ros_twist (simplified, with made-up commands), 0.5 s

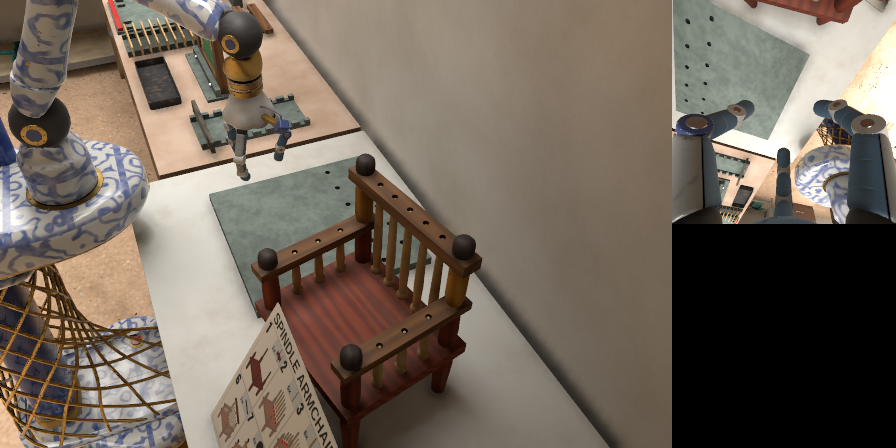R 427 -246 345, 0 1 -100, -100 9 0, 76, tips 0 -46 147, 40 23 147, -40 23 147. Base. Camera 229 -1195 1064, 26 68 -68, 93 -36 -1

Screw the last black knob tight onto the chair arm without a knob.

twist: {linear: {x: 0.030, y: 0.157, z: 0.006}, angular: {x: 0.00, y: 0.00, z: 0.00}}
gripper: {position: 0.076}
thumb: {thumb_x: 0.000, thumb_y: 0.000, thumb_z: 0.000}
index: {index_x: 0.000, index_y: 0.000, index_z: 0.000}
middle: {middle_x: 0.000, middle_y: 0.000, middle_z: 0.000}
cmd_vel: {linear: {x: 0.000, y: 0.000}, angular: {z: 0.000}}
